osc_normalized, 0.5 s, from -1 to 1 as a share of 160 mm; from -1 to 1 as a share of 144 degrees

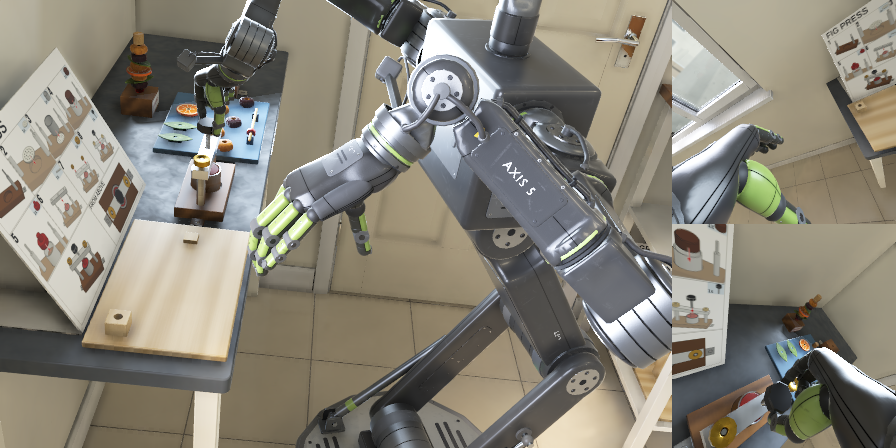R 433 -260 154, -1 -1 -100, 31 -95 1, 21, tips 14 22 124, 15 72 125, 6 44 68, -10 40 60, -21 39 54. L 407 359 325, 0 0 -100, -100 0 0, 96, tips 15 12 123, 21 -106 124, 4 -106 125, -13 -107 122, -28 -104 102. Base. Camera 613 987 806, -28 -78 -56, -96 26 13

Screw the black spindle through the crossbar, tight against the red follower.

[0.001, 0.009, -0.001, -0.004, -0.008, -0.421, 0.87, 0.000, 0.000, 0.000, 0.000, 0.000, 0.000, 0.000, 0.000, -0.015, 0.001, 0.006, -0.007, -0.004, 0.006, -0.015, 0.000, 0.001, 0.000, 0.000, 0.000, 0.000, -1.00, 0.000, 0.000, 0.000, 0.000, 0.000, 0.000, 0.000, 0.000, 0.000, 0.000, 0.000, 0.000, 0.000, 0.000, 0.000, 0.000, 0.000, 0.000]
